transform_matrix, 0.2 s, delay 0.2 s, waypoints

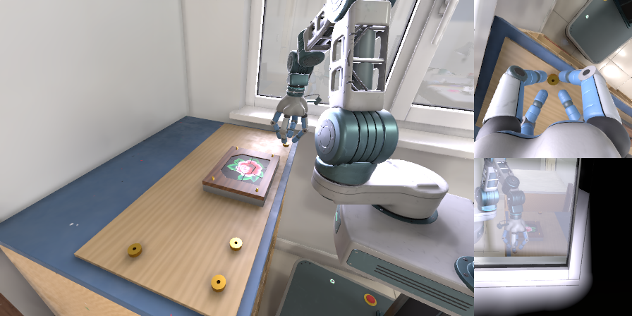R 403 -207 50, 0 0 -100, 3 100 0, 38, tips 0 -28 157, 28 0 157, 0 28 157, -28 0 157. Base. Camera 216 545 393, 40 -76 -51, -87 -49 4
matrix: -0.999 0.033 0.003 0.403 0.033 0.999 0.000 -0.207 -0.003 0.000 -1.000 0.050; gripper: 0.038; thumb: 0.000 -0.028 0.157; index: 0.028 0.000 0.157; middle: 0.000 0.028 0.157; ring: -0.028 0.000 0.157
base: 0.000 0.000 0.000

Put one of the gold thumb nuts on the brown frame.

matrix: -0.999 0.039 0.003 0.403 0.039 0.999 0.002 -0.207 -0.003 0.002 -1.000 0.044; thumb: 0.000 -0.029 0.157; middle: 0.000 0.029 0.157
base: 0.000 0.000 0.001
